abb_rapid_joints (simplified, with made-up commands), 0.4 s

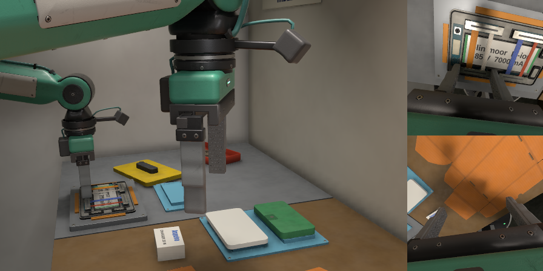R joints 41 10 -63 87 40 -98 60, 530 11 194, 0 0 -100, 0 -100 0, 110. L joints -37 -1 21 113 12 -78 8, 183 377 30, 1 0 -100, 47 -88 0, 55. Torso joints 823. Base. Camera 622 -423 353, -21 95 -24, 98 21 -3
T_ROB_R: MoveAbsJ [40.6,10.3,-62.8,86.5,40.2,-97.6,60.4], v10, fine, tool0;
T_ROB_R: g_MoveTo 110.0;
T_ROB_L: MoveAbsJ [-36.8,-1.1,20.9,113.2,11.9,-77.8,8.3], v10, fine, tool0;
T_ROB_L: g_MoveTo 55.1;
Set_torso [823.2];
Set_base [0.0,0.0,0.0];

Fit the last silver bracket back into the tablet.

T_ROB_R: MoveAbsJ [40.7,10.1,-62.8,86.2,40.3,-97.6,60.3], v10, fine, tool0;
T_ROB_L: MoveAbsJ [-36.1,-0.9,20.7,110.7,11.7,-76.2,8.1], v30, fine, tool0;
T_ROB_L: g_MoveTo 40.1;
Set_base [0.1,0.1,0.0];
